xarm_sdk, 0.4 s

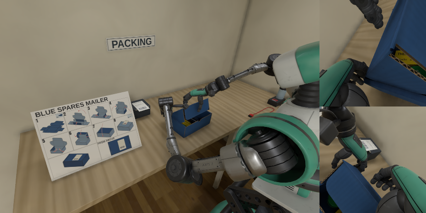R 525 -13 948, 15 7 -99, 92 36 16, 71, tips 15 2 124, 21 88 126, 4 88 125, -12 89 122, -27 90 109. L 599 98 856, 4 -4 -100, -70 71 -5, 63, tips 15 -8 124, 21 -86 125, 4 -85 125, -13 -86 122, -27 -88 109. Base. Camera -2 669 1456, 66 -55 -52, -63 -78 3
right.set_servo_cartesian([524.7, -12.5, 947.7, 170.7, -0.6, 111.3])
right.set_gripper_position(632)
right.move_thumb(15.1, 1.9, 124.3)
right.move_index(21.2, 88.2, 125.5)
right.move_middle(4.0, 88.4, 124.8)
right.move_ring(-12.4, 88.8, 121.6)
right.move_little(-27.2, 89.6, 109.1)
left.set_servo_cartesian([599.5, 97.6, 855.9, -176.9, 0.3, -135.5])
left.set_gripper_position(555)
left.move_thumb(14.8, -8.0, 124.5)
left.move_index(21.1, -86.2, 125.3)
left.move_middle(4.0, -85.3, 125.1)
left.move_ring(-12.9, -86.4, 122.0)
left.move_little(-27.3, -88.4, 109.4)
base.move(0.0, 0.0, 0.0)

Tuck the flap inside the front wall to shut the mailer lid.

right.set_servo_cartesian([520.0, -13.8, 935.8, 170.3, -0.7, 111.3])
right.set_gripper_position(476)
right.move_thumb(14.1, 9.3, 124.3)
right.move_index(21.2, 88.3, 125.5)
right.move_middle(4.0, 88.6, 124.8)
right.move_ring(-12.4, 89.0, 121.7)
right.move_little(-27.3, 90.8, 109.0)
left.set_servo_cartesian([599.2, 97.2, 855.7, -176.9, 0.3, -135.6])
left.set_gripper_position(549)
left.move_thumb(14.8, -7.9, 124.5)
left.move_index(21.4, -84.6, 125.3)
left.move_middle(4.1, -85.5, 125.1)
left.move_ring(-12.8, -86.5, 122.0)
left.move_little(-27.1, -88.1, 109.4)
